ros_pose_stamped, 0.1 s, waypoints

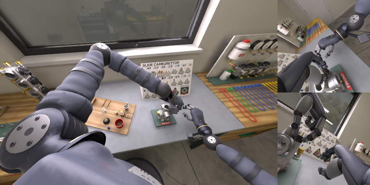R 566 -48 73, 50 51 -70, 63 34 70, 23, tips 15 28 124, 24 66 125, 6 66 126, -10 40 66, -21 39 60. L 486 24 128, 0 0 -100, -71 71 0, 12, tips 16 -33 125, 23 -60 125, 5 -60 125, -10 -40 57, -22 -40 52. Base. Head 32 48. Camera 117 42 632, 56 36 -74, 54 -84 0
right_pose: {position: {x: 0.5661, y: -0.0478, z: 0.0728}, orientation: {x: 0.439, y: 0.811, z: 0.372, w: 0.107}}
right_gripper: {position: 0.0230}
right_thumb: {thumb_x: 0.0147, thumb_y: 0.0278, thumb_z: 0.1241}
right_index: {index_x: 0.0237, index_y: 0.0657, index_z: 0.1251}
right_middle: {middle_x: 0.0060, middle_y: 0.0659, middle_z: 0.1257}
right_ring: {ring_x: -0.0102, ring_y: 0.0403, ring_z: 0.0661}
right_little: {little_x: -0.0212, little_y: 0.0391, little_z: 0.0595}
left_pose: {position: {x: 0.4864, y: 0.0241, z: 0.1276}, orientation: {x: -0.383, y: 0.924, z: 0.000, w: 0.001}}
left_gripper: {position: 0.0119}
left_thumb: {thumb_x: 0.0159, thumb_y: -0.0331, thumb_z: 0.1245}
left_index: {index_x: 0.0231, index_y: -0.0598, index_z: 0.1254}
left_middle: {middle_x: 0.0054, middle_y: -0.0601, middle_z: 0.1246}
left_ring: {ring_x: -0.0096, ring_y: -0.0401, ring_z: 0.0575}
left_little: {little_x: -0.0216, little_y: -0.0402, little_z: 0.0520}
base: {forward: 0.0000, left: 0.0000, turn_left: 0.000}
head: {pan: 0.566, tilt: 0.838}

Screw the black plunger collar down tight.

right_pose: {position: {x: 0.5661, y: -0.0476, z: 0.0717}, orientation: {x: 0.439, y: 0.811, z: 0.372, w: 0.107}}
right_gripper: {position: 0.0237}
right_thumb: {thumb_x: 0.0142, thumb_y: 0.0280, thumb_z: 0.1241}
right_index: {index_x: 0.0234, index_y: 0.0664, index_z: 0.1250}
right_middle: {middle_x: 0.0053, middle_y: 0.0663, middle_z: 0.1261}
right_ring: {ring_x: -0.0101, ring_y: 0.0403, ring_z: 0.0656}
right_little: {little_x: -0.0216, little_y: 0.0391, little_z: 0.0596}
left_pose: {position: {x: 0.4860, y: 0.0240, z: 0.1271}, orientation: {x: -0.510, y: 0.860, z: 0.001, w: 0.001}}
left_gripper: {position: 0.0161}
left_thumb: {thumb_x: 0.0163, thumb_y: -0.0311, thumb_z: 0.1240}
left_index: {index_x: 0.0232, index_y: -0.0633, index_z: 0.1254}
left_middle: {middle_x: 0.0054, middle_y: -0.0636, middle_z: 0.1247}
left_ring: {ring_x: -0.0091, ring_y: -0.0396, ring_z: 0.0573}
left_little: {little_x: -0.0207, little_y: -0.0397, little_z: 0.0528}
base: {forward: 0.0001, left: 0.0000, turn_left: -0.001}
head: {pan: 0.555, tilt: 0.838}
